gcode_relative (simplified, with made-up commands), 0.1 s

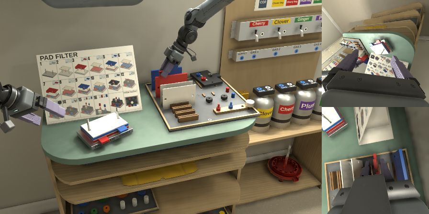R 359 -236 138, -8 56 -83, 99 15 0, 30. L -139 175 244, 41 -54 -73, 35 84 -43, 94. Base. Camera -954 -77 735, 85 -9 -51, -12 -99 -1

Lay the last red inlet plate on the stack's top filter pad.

T1 G91 G1 X0.0 Y0.0 Z0.0 A0.0 B0.0 C0.0 S0.0
